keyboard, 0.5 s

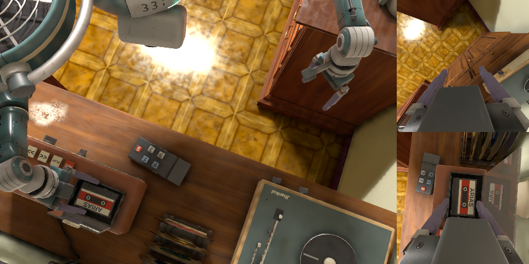R -282 923 48, 37 92 -14, -35 0 -94, 68. L 304 890 311, -3 99 -12, 49 -9 -87, 80. Camera 1862, 0 97 23, 100 0 0

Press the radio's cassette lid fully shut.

R> d9 r84
